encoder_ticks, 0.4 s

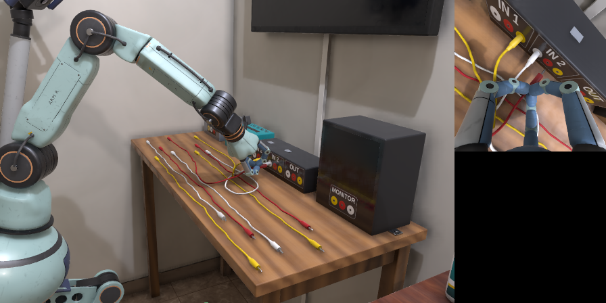R joints 24 14 101 58 33 10, 596 -147 41, 59 16 -79, 24 -97 -2, 0, tips 0 -9 133, 5 3 130, -7 6 134. Torso joints 24. Base. Camera 45 -1046 436, 42 85 -31, 90 -44 1
2325,2204,3202,2705,2427,2158,0,0,-9,133,5,3,130,-7,6,134,24,0,0,2048

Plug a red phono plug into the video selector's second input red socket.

2321,2217,3194,2712,2423,2154,4,0,5,122,-10,-5,118,11,-7,116,24,0,0,2048
